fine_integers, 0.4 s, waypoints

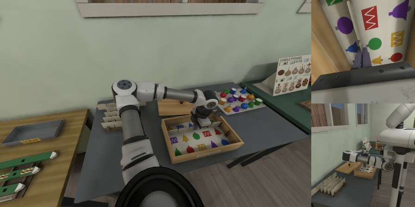R 613 -202 47, 0 1 -100, -96 -27 0, 2. Base. Camera 251 6 582, 71 5 -70, 8 -100 0
61306,-20224,4742,-25002,18952,112,221,0,0,0

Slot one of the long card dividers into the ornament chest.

61284,-20185,4683,-24951,18908,201,1620,-20,-15,-1
